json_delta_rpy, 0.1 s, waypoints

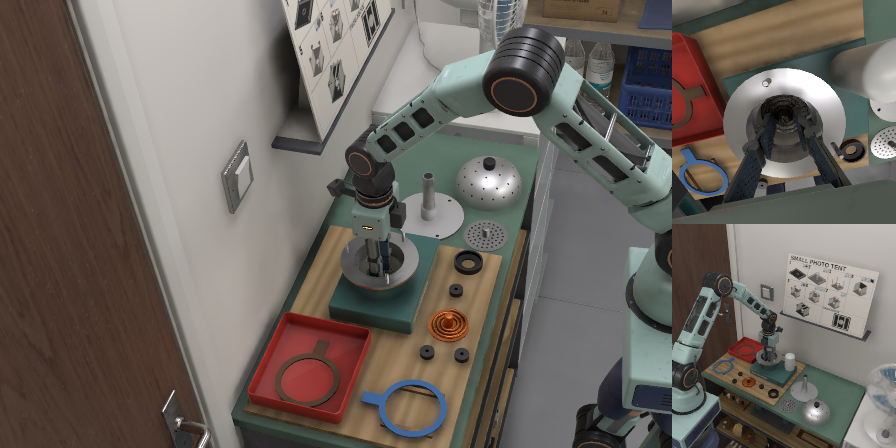R 526 -108 940, 0 0 -100, -11 -99 0, 30. Base. Camera 257 1007 2188, 21 -68 -70, -97 -22 -8

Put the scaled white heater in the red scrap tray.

{"arm": {"position": {"x": -0.4, "y": 0.2, "z": 0.5}, "rotation": {"roll": 0.0, "pitch": -0.2, "yaw": 0.5}, "grip": 0.00}, "base": {"forward": -0.1, "left": 0.3, "turn_left": 0.0}}
